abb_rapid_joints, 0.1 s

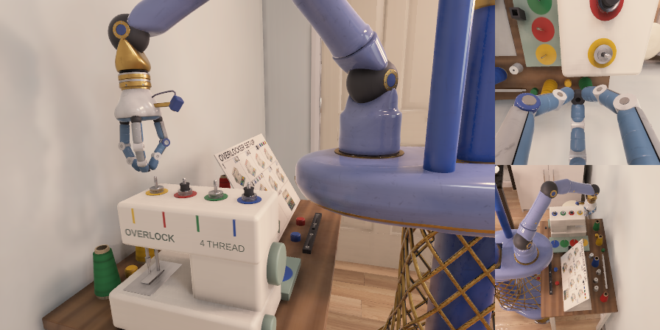R joints -48 40 -23 85 22 61 -42, 492 297 283, -6 6 -100, 50 86 3, 12, tips 0 -14 146, 13 7 146, -11 7 146. Torso joints 592. Base. Camera 88 794 414, 33 -91 -23, -94 -33 -4
MoveAbsJ [-47.7,39.6,-23.3,84.8,22.2,60.9,-41.9], vmax, fine, tool0;
g_MoveTo 11.9;
Set_thumb [0.0,-13.7,145.9];
Set_index [12.7,7.1,145.8];
Set_middle [-11.4,7.3,145.6];
Set_torso [592.0];
Set_base [0.0,0.0,0.0];

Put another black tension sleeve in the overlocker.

MoveAbsJ [-52.2,36.6,-23.2,86.6,21.0,61.9,-37.1], vmax, fine, tool0;
g_MoveTo 0.0;
Set_thumb [0.0,-4.1,141.3];
Set_index [-0.4,-0.5,138.3];
Set_middle [1.0,1.6,138.7];
Set_base [0.1,0.0,0.0];
